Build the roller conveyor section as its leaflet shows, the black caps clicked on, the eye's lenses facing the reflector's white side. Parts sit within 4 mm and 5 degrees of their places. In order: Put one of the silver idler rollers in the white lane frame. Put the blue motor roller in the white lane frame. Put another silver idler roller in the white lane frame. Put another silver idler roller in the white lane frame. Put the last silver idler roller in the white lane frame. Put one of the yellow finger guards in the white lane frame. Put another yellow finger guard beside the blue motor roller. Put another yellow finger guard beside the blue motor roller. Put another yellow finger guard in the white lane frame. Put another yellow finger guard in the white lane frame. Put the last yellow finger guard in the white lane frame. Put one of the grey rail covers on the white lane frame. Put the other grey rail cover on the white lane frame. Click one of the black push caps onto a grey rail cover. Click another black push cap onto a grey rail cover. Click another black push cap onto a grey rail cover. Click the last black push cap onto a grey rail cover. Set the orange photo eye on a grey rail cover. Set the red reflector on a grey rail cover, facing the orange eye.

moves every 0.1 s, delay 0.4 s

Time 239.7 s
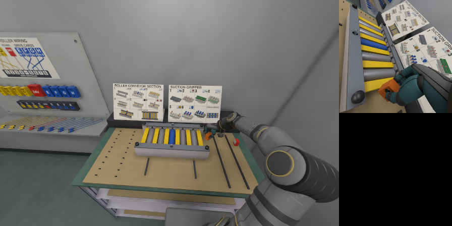C536 R558629378500600499450501587017t512524604i518553605m503554605e566556284

R444496542500519500500
R445498542500519499500
R445501542500519499500
R447504540501519499500
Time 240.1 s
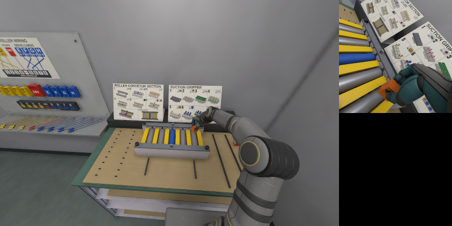C536 R541627390500600499468501595017t512524604i518553605m503554605e558556291

R453508536501517499500
R460511531501514499500
R472515522501510499500
R482517515501507499500
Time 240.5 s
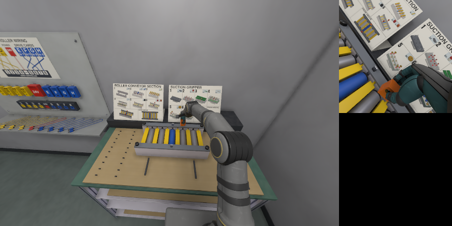C536 R519627406499600499493501600017t512524604i518553605m503554605e540565305

R492513507
hold
Rt502516495
hold
